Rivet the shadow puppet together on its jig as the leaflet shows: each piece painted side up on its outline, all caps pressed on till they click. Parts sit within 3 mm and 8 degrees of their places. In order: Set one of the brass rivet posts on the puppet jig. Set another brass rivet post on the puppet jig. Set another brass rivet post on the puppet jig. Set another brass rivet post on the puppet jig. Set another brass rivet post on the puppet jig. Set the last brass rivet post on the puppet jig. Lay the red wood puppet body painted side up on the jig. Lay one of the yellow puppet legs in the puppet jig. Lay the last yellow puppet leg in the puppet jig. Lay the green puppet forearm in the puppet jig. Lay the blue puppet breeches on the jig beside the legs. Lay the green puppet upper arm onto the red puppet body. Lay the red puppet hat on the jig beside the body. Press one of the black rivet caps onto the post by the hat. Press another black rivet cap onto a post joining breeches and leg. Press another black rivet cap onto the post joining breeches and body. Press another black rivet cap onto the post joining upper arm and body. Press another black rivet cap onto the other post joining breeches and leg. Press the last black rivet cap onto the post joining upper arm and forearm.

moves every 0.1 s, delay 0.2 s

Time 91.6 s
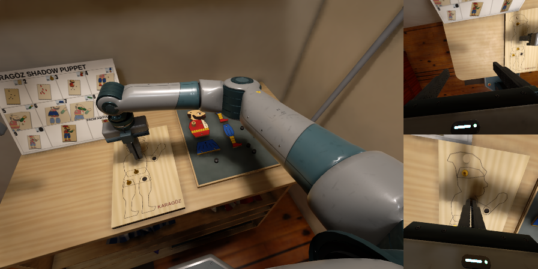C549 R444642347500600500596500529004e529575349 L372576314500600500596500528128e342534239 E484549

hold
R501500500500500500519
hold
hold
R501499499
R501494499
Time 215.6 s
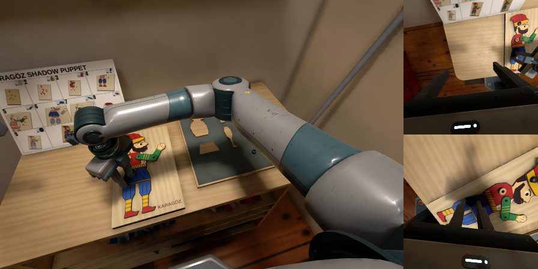C549 R441640321500600500532500595024e522573347 L372577314500600500596500528128e342535239 E484549

R501497500
R501492500
R501486500
R501481499
R503479500
R509483501500501500500
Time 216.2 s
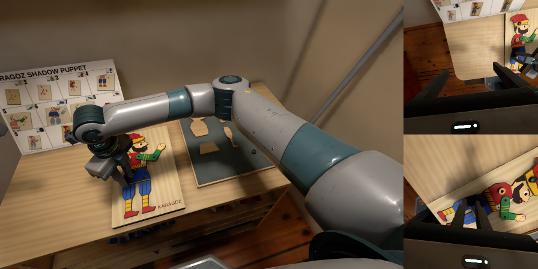C549 R441637321500600500532500595024e522572347 L372577314500600500596500528128e342535239 E484549

R518488504500503500500
R532493509500506500500
R546496513500507500500
R558498517500508500500
R566499519500509500500
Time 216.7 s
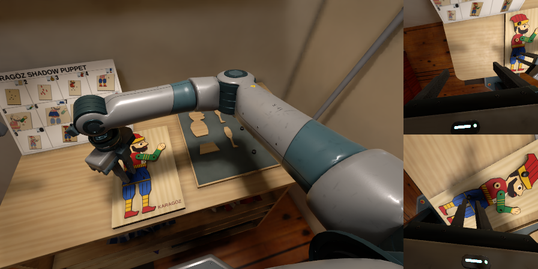C549 R447633323500600500535500594024e530570350 L372577314500600500596500528128e342535239 E484549

R571500520500509500500
R573500520500509499500e573498508
R573500520500508499500
R573499520499509499500
R573499520499509499500
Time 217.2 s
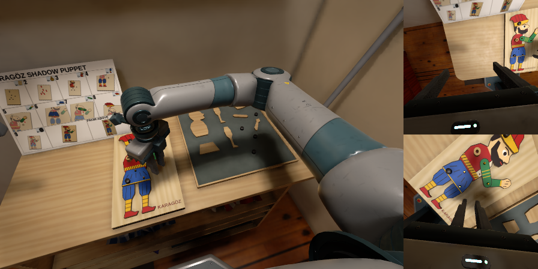C549 R473633331499600501546500589024e557570355 L372577314500600500596500528128e342535238 E484549

R573499520499509500500
R573499520500508500500
R573499520500508500500
R573499520500509499500
R573500520500509499500e571489475
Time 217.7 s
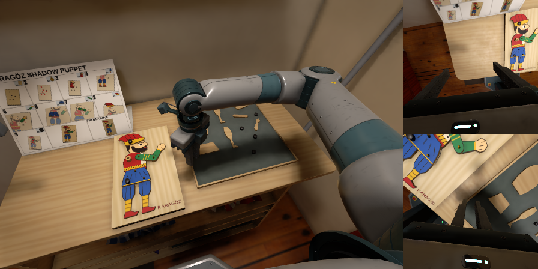C549 R500633339499600500556500583024e588569351 L372577313500600500596500528128e341535238 E484549

R573500520500509499500
R573499521500509499500
R573499521500509500500
R571500520500509500500
R566505518500508500500
